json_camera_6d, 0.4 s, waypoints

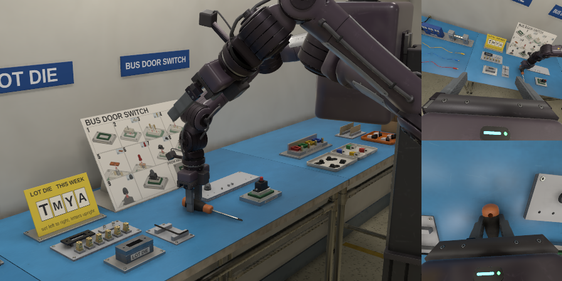R -51 197 1550, 0 96 26, 51 -23 83, 32. L -28 -70 955, -55 48 68, 59 -36 72, 110. Base. Camera 1510, 0 -97 -26
{"right": {"position": [-0.051, 0.197, 1.550], "rotation": [-0.861, -0.132, 0.491, 0.508, -0.228, 0.831], "gripper": 0.032}, "left": {"position": [-0.028, -0.070, 0.955], "rotation": [-0.594, -0.800, 0.081, 0.586, -0.362, 0.725], "gripper": 0.110}, "base": [0.000, 0.000, 0.000]}

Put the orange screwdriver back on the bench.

{"right": {"position": [-0.051, 0.198, 1.550], "rotation": [-0.860, -0.138, 0.490, 0.509, -0.224, 0.831], "gripper": 0.046}, "left": {"position": [-0.028, -0.070, 0.955], "rotation": [-0.593, -0.801, 0.081, 0.586, -0.361, 0.725], "gripper": 0.110}, "base": [0.000, 0.000, 0.000]}
